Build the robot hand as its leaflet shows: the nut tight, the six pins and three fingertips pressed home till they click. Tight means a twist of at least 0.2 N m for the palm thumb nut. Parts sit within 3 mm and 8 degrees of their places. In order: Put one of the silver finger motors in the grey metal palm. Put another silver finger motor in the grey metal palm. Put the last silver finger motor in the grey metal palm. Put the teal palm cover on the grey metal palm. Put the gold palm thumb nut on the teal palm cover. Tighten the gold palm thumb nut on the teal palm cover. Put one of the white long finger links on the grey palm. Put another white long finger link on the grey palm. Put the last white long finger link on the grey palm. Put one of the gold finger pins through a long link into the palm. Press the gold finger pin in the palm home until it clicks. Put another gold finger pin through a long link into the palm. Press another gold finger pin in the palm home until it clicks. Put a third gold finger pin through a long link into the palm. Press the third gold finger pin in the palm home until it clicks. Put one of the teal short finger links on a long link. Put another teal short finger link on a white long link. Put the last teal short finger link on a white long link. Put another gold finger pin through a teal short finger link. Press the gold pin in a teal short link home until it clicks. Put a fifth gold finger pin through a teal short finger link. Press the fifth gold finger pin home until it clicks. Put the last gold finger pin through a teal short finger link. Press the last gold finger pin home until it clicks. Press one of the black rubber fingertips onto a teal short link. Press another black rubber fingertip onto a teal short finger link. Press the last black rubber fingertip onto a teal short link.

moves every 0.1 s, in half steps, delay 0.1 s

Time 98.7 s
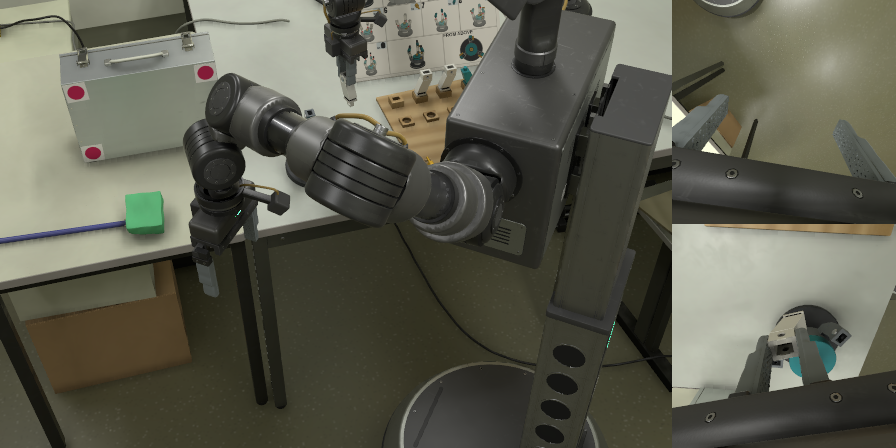C545 R497825687500600501554500416026e550732697 L455756482500600500458500409110e503674442

R434480428500398500500
R435486429500396500500e430476440
R432490429500394500500e430478435
R434494430500398500500e434478430
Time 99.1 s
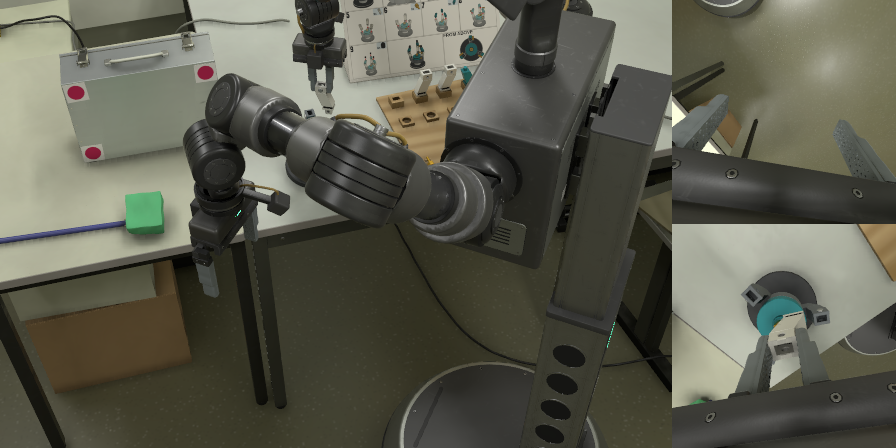C545 R481820670500600501599500484026e535727686 L455756482500600500458500409110e503674442

R438502432500404500500
R447510440500414500500
R457520453500430500500
R471526469500452500500
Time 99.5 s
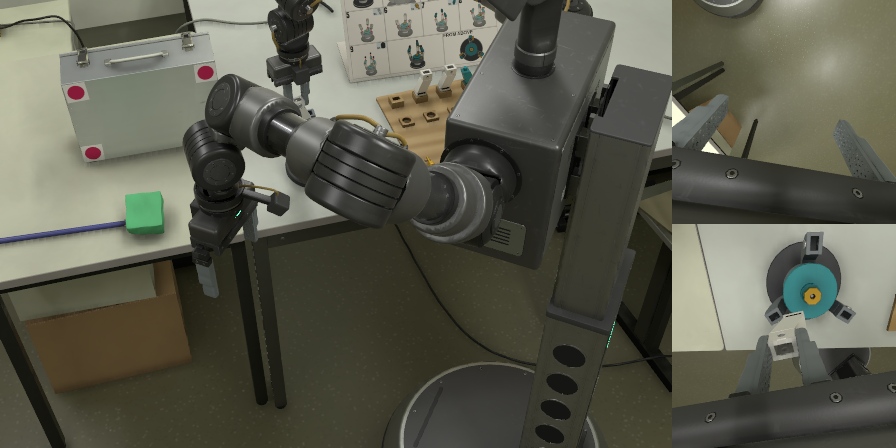C545 R468820657500600501586499550026e522725672 L454756482500600500458500409110e503674442

R486528483499474501500
R494522494499490501500
R500514500
R500504500
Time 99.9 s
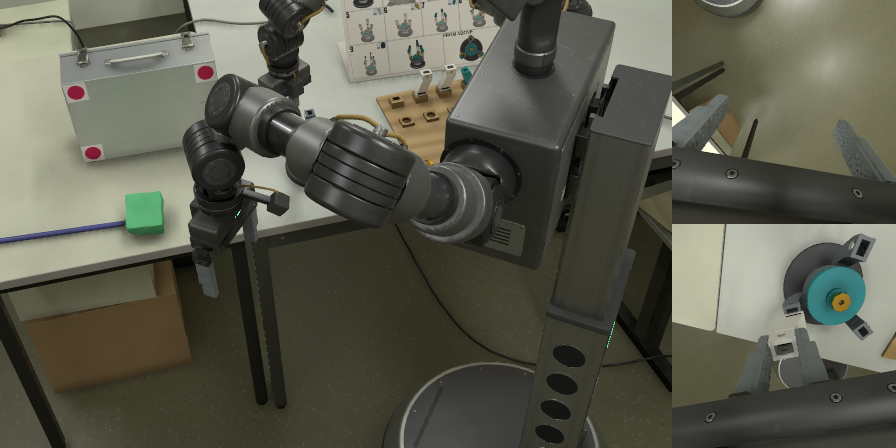C545 R464825652500600501572500569026e518728667 L454756482500600500458500409110e503674442

hold
hold
R500502500
R500504500500498500500
R500508500
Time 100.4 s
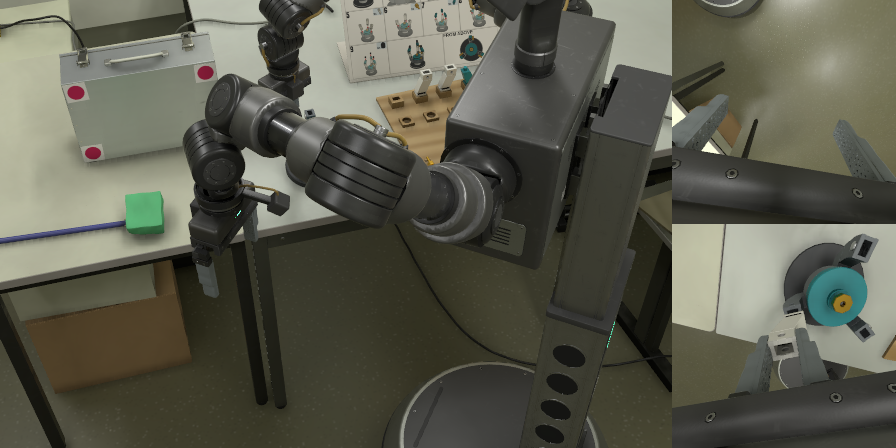C545 R464826652500600501572500569026e517728667 L455756482500600500458500409110e503674442

R500508500
R500510500
R500510500
R500510500
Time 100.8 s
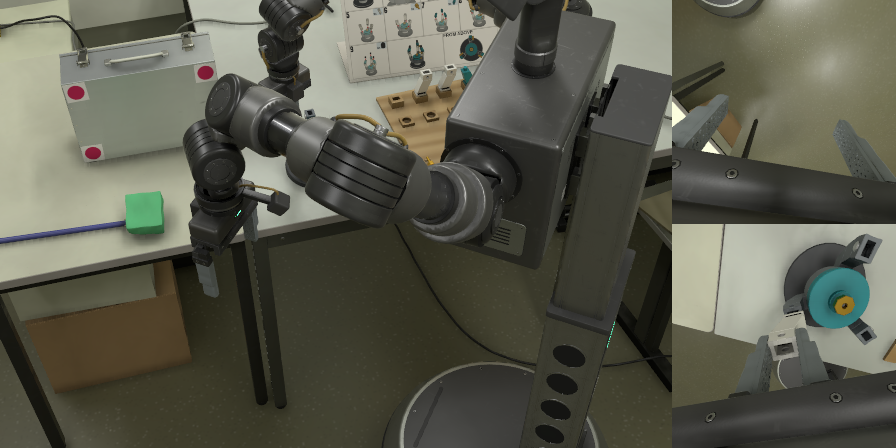C545 R464828652500600501572500570026e517730667 L455756482500600500458500409110e503674442

R500510500
R500510500
R500510500
R500510500
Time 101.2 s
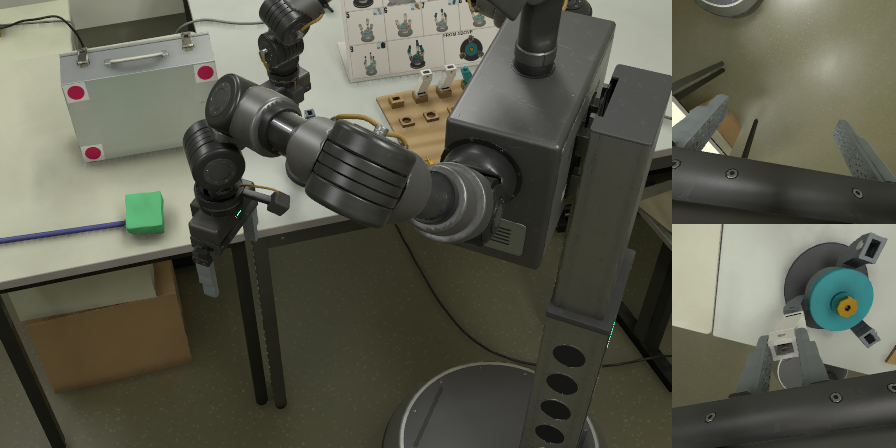C545 R464830652500600501572500570026e517731666 L455756482500600500458500409110e503674442

R500512500
R500510500
R500508500
R500506500
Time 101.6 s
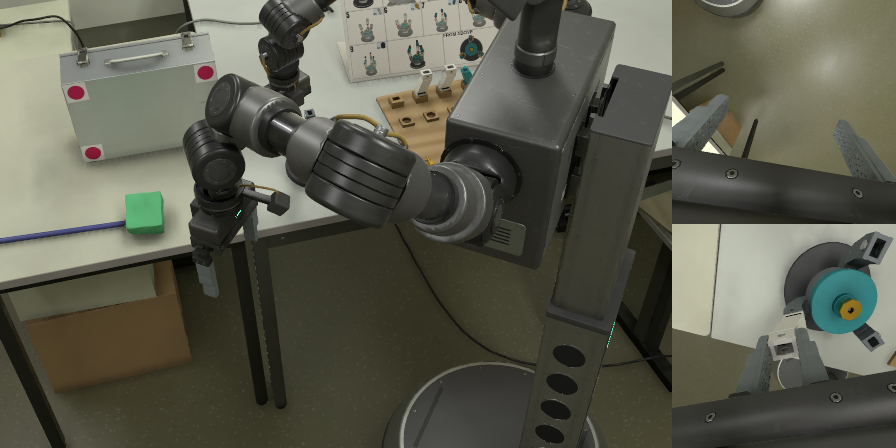C545 R464833652500600501572500570026e516733666 L455756482500600500458500409110e503674442

hold
hold
R500502500500500500516
hold
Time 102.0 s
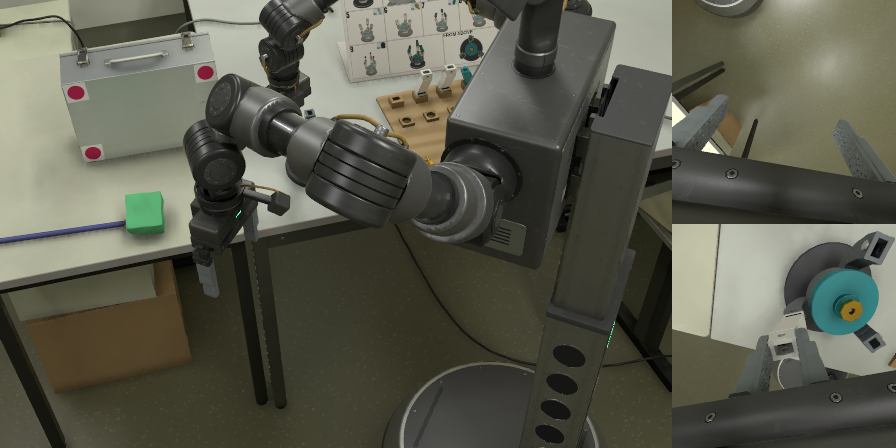C545 R464833652500600501572500570026e516733666 L455756482500600500458500409110e503674442

hold
hold
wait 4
R501488501
R501476501
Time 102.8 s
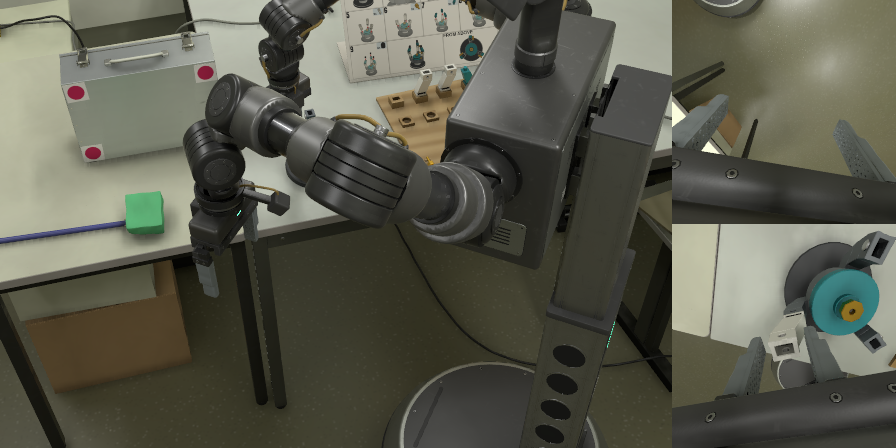C545 R464833652500600501572500570042e516734666 L455756482500600500458500409110e503674442

R503458503
R509448506
R522448518500504500500
R539458535500506500500
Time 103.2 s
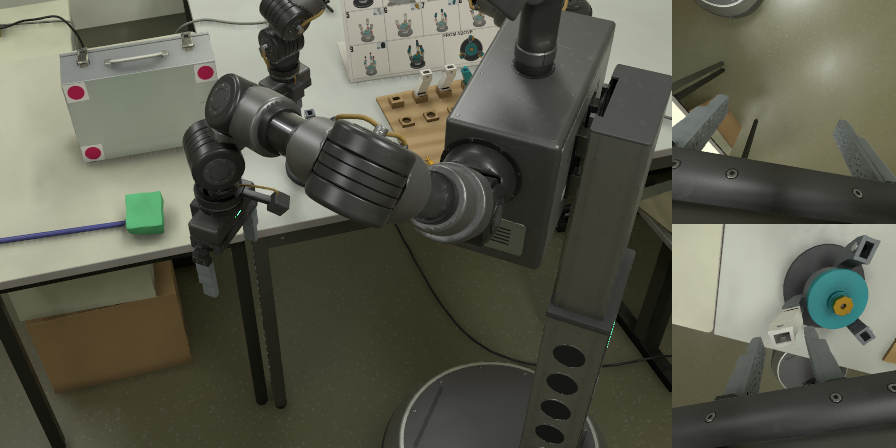C545 R465826653500600501572500570042e518728668 L454756482500600500458500409110e503674442

R558480556500510500500e549476556
R573502571499512499500e561488567
R585516579499514499500e572500575
R591522585500514500500e581506575
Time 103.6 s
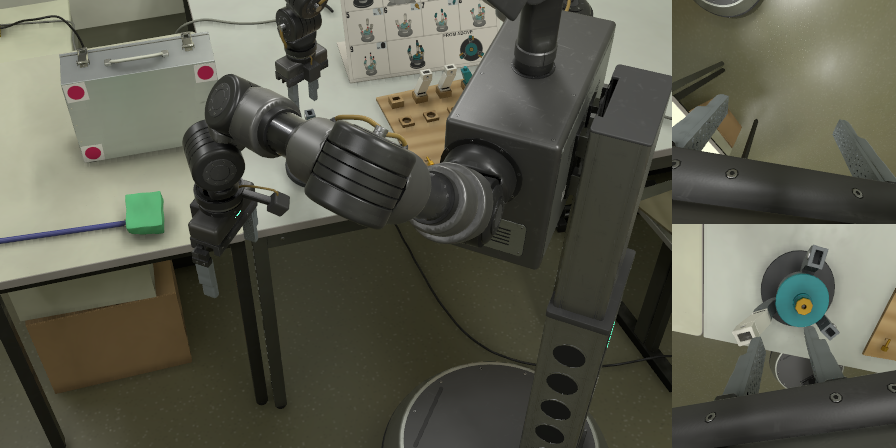C545 R475821663500600501576500565042e528723679 L455756482500600500458500409110e503674442

R592524586500516500500e589514575
R592524586500516500500e595528572
R592522586499516499500e596530565
R595524586500514497500
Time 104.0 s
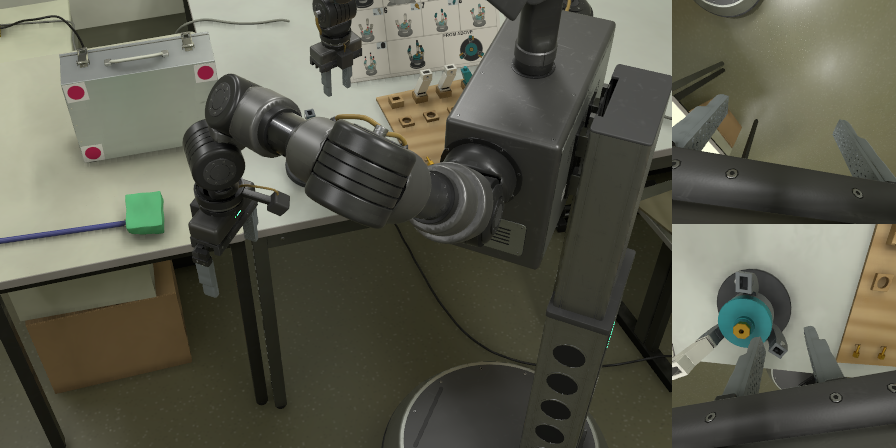C545 R494826680499600501583500556042e546726694 L455756482500600500458500409110e503674442

R589522583500514500500e596530548
R592524583500516500500e598534542
R591524585500516500500
R592524586500516500500
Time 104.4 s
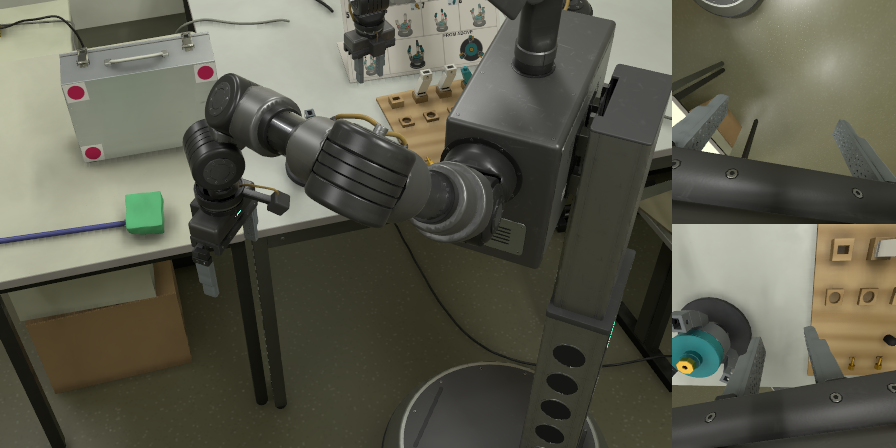C545 R513830697500600500588500547042e566732704 L455756482500600500458500409110e502674442

R591522585500514500500
R592524583501514499500e589526517
R585528579501514499500
R579532574500514500500
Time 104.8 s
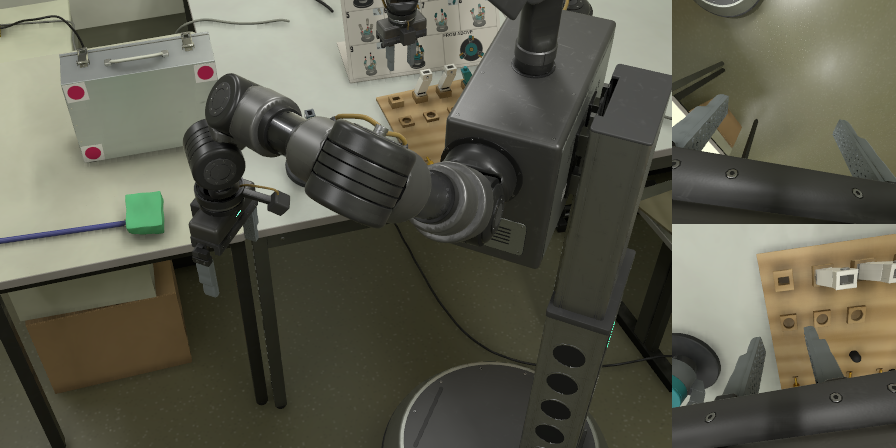C545 R532835715500600500593500538042e585737708 L455756482500600500458500409110e502674442

R562534557500510500500
R546534542500508500500
R523530522
R507522510
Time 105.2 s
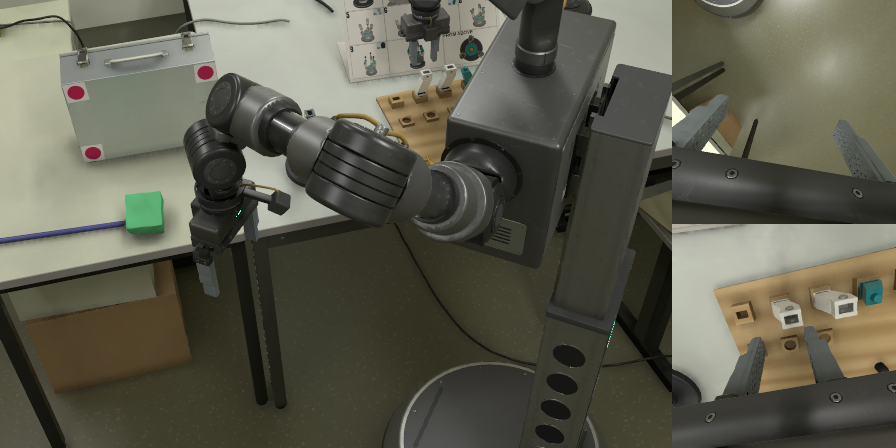C545 R546842727500600500595500530042e595742709 L455756482500600500458500409110e502674442

R501512501
hold
hold
R500510500500502500500
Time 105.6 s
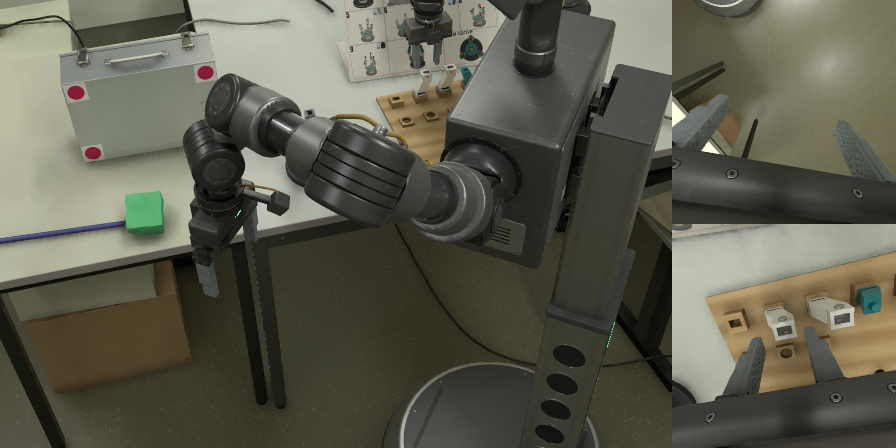C545 R547845728500600500596500530042e595743709 L455756482500600500458500409110e502674442

R500522500
R500536500501502499500
R500540500501502501500
R501534499
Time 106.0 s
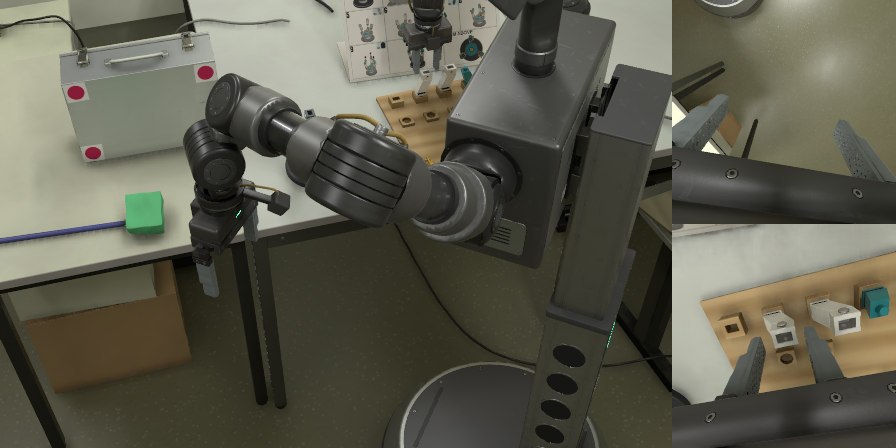C545 R547851728501600500596499528042e593745709 L455756482500600500458500409110e502674442

R503522500
R500510500500500500500
R500504500e500512500
Re503508500
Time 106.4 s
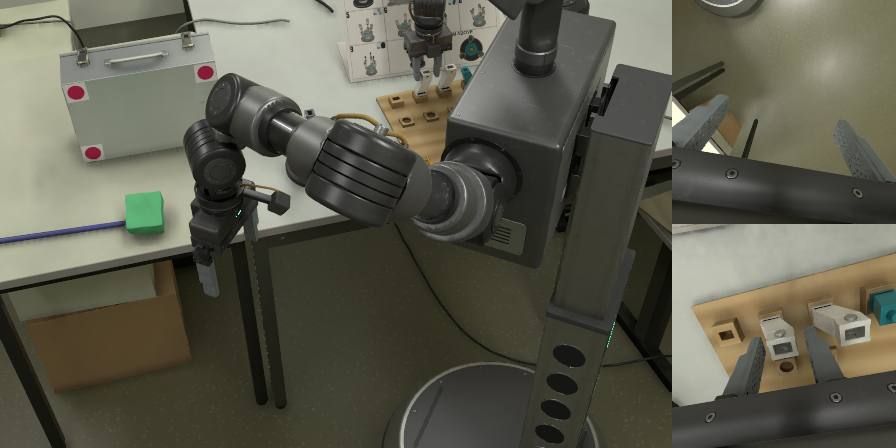C545 R547855728500600500596500528042e592748709 L455756482500600500458500409110e502674442

R500500500500500500460
R500498500500500500460
R501500499500500500460
R500500500
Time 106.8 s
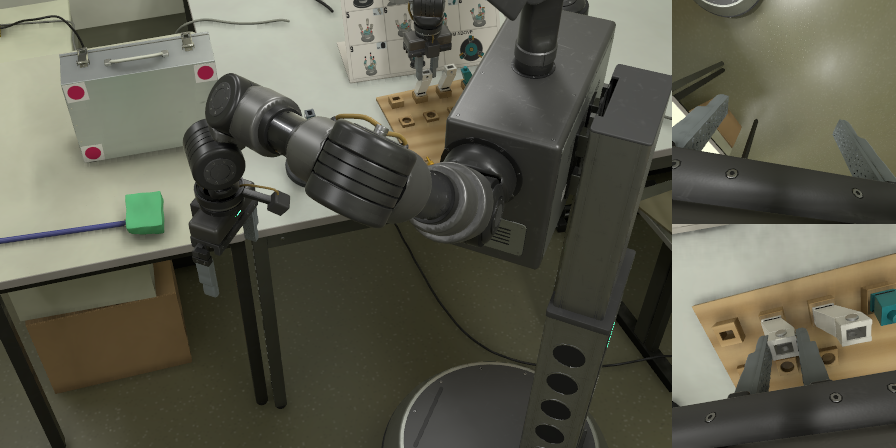C545 R547855728500600500596500528026e592749709 L455756482500600500458500409110e503674442

hold
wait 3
R500490500
R500476500
R499456499
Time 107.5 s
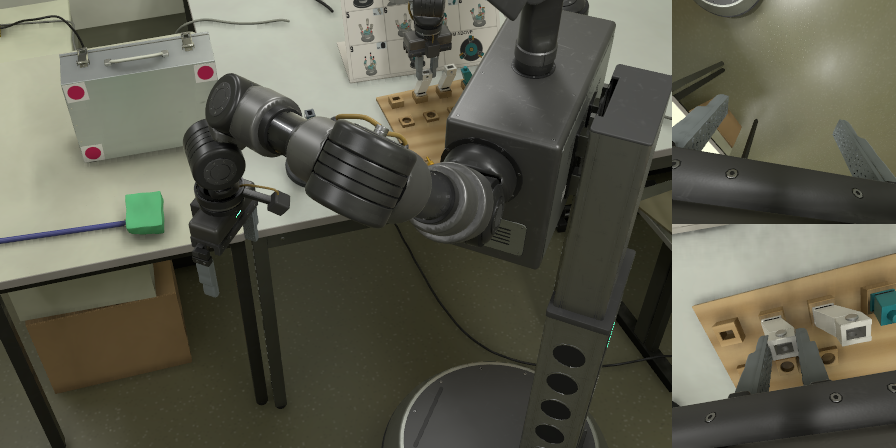C545 R547854728500600500596500528026e592748709 L455756482500600500458500409110e503674442

R494442494500496500500
R477434486500486500500
R457436475500474500500
R433446460500460500500
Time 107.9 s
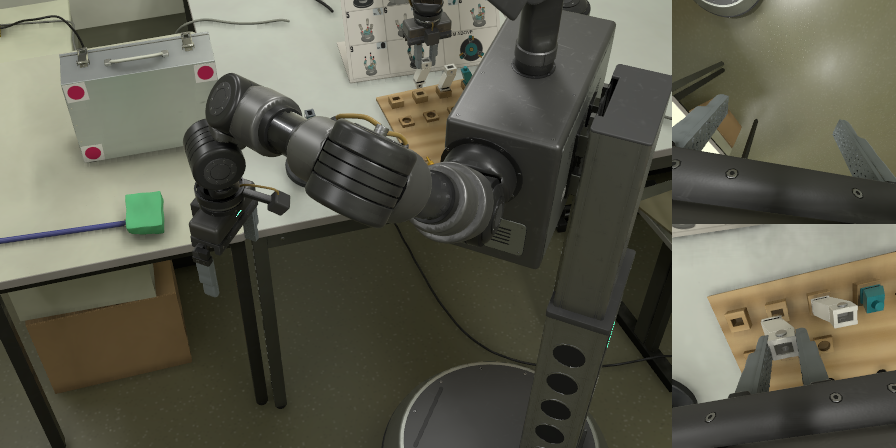C545 R545844727499600501595500532026e595744709 L455756482500600500458500409110e503674442

R413458449499448499500
R399464441499440499500e408470489
R393468438500436500500
R393470438501436501500
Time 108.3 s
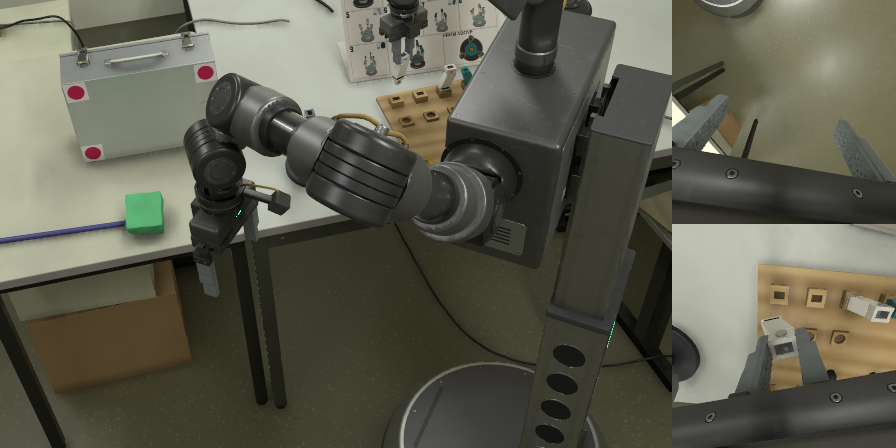C545 R528834718500600500578500562026e582739708 L455756482500600500458500409110e502674442

R394470437500436500500
R393468438500436500500
R391470437500436500500
R394470437500436500500
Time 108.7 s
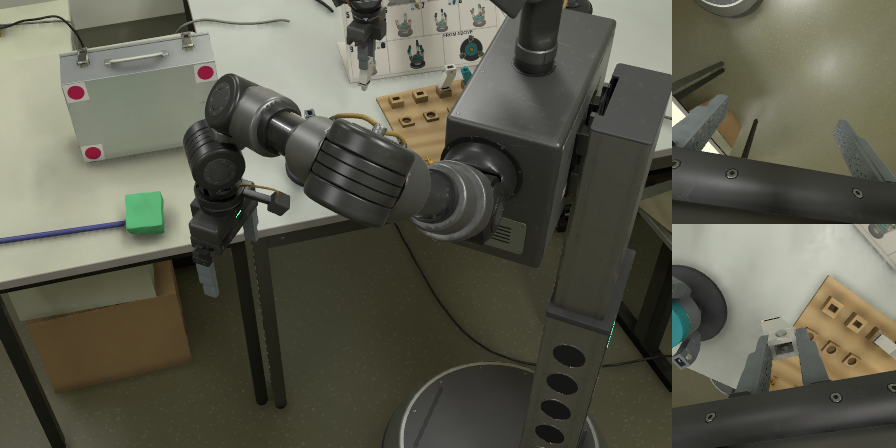C545 R506828705500600500543500590026e562734703 L455756482500600500458500409110e502674441

R396470438499436501500
R400478442499440501500
R413488449501448501500
R433502460501458501500
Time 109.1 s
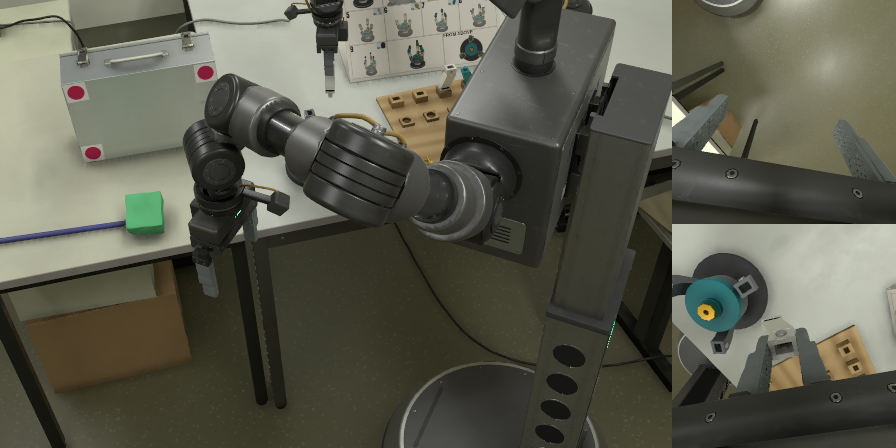C545 R485822693500600500499500600026e542730692 L454756482500600500458500409110e502674441

R453514474500472500500
R474522486499486501500
R491520494500494500500
R500512500
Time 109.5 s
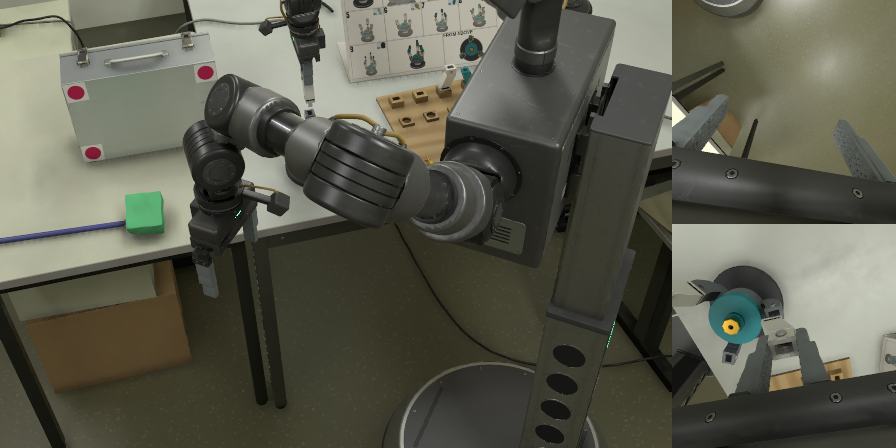C545 R474824686500600500477500597026e531732684 L454756482500600500458500409110e502674441

hold
hold
hold
R500502500
R500504500
